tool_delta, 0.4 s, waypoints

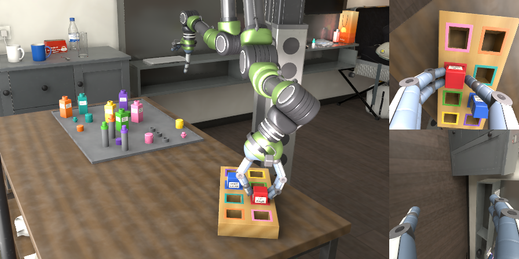R -65 453 2175, -33 77 54, -40 -63 66, 126, tips 0 -75 146, 12 74 147, -12 74 147. L 172 513 918, 2 100 -1, -100 2 8, 33, tips 0 27 145, 12 -24 146, -12 -24 147. Base. Camera 574, 1 36 93, 100 -2 0

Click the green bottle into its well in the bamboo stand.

R500500500500500500500 L450549451500500509512t500505500i500493500m500493500 B500500500
